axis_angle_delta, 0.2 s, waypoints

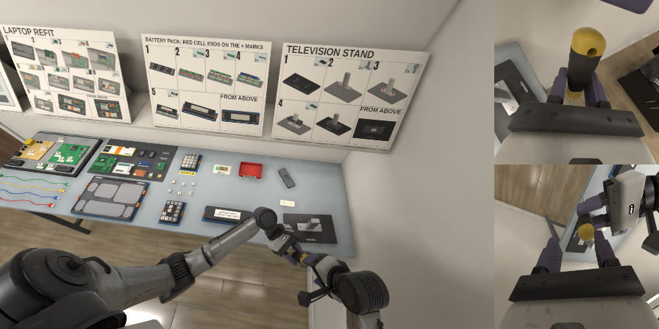R 393 -69 261, 9 39 -91, 26 88 40, 55. L 409 -11 176, -8 -88 -47, -100 9 -1, 32. Base. Head 40 56. Camera 215 46 912, 43 36 -83, 64 -77 0

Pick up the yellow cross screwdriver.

right position: 1.0 1.2 0.3; rotation: 0.07 -0.12 0.99 9.7
left position: 0.0 0.0 0.0; rotation: 0.39 -0.39 -0.83 0.1; gripper: 0.0
base: 0.0 0.0 0.0
head: -0.1 0.0
